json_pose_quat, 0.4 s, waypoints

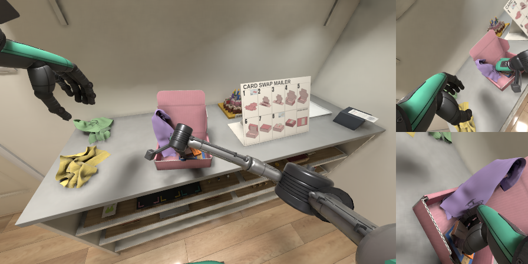R 535 15 44, 10 -22 -97, 94 35 1, 34, tips 16 23 124, 20 72 125, 4 73 125, -12 69 121, -28 68 109. L 442 236 335, 0 1 -100, -98 20 0, 51, tips 15 -14 124, 21 -80 125, 4 -81 125, -13 -81 122, -28 -83 109. Base. Head -6 33. Camera 148 -9 493, 75 -9 -66, -10 -99 1
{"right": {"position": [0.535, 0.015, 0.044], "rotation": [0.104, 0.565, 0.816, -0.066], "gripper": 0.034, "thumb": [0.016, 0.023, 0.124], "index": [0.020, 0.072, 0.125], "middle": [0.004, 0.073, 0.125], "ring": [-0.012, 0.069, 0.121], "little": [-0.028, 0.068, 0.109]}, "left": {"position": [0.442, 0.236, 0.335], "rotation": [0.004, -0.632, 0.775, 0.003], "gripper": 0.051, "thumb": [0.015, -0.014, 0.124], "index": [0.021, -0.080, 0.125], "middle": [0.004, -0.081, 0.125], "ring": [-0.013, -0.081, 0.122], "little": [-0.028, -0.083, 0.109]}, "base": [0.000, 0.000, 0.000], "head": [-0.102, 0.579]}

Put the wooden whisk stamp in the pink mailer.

{"right": {"position": [0.536, 0.015, 0.043], "gripper": 0.048, "thumb": [0.015, 0.014, 0.124], "index": [0.021, 0.080, 0.126], "middle": [0.004, 0.080, 0.125], "ring": [-0.013, 0.081, 0.121], "little": [-0.027, 0.082, 0.109]}, "left": {"gripper": 0.052, "ring": [-0.013, -0.080, 0.122]}, "head": [-0.099, 0.579]}
